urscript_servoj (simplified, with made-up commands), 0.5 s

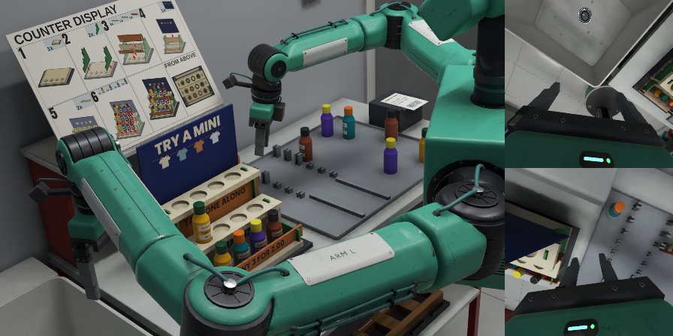R joints 101 57 -97 110 90 -83 47, 574 -291 174, 14 2 -99, 10 -100 -1, 40. L joints 98 53 -84 92 -84 103 -140, 616 343 259, 0 0 -100, 0 -100 0, 110. Torso joints 634. Base. Camera 36 1181 939, 32 -83 -46, -94 -32 -8
right: servoj([1.7544, 1.0021, -1.7003, 1.9247, 1.5690, -1.4550, 0.8272])
right: rq_move(163)
left: servoj([1.7190, 0.9276, -1.4583, 1.6046, -1.4736, 1.7971, -2.4487])
left: rq_move(0)
set_torso([0.634])
set_base([0.000, 0.000, 0.0000])

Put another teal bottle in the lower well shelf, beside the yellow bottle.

right: servoj([1.6464, 0.9913, -1.6721, 1.5841, 1.5923, -1.3279, 0.1018])
right: rq_move(156)
left: servoj([1.7187, 0.9281, -1.4586, 1.6054, -1.4742, 1.7965, -2.4484])
set_base([0.000, 0.000, -0.0003])
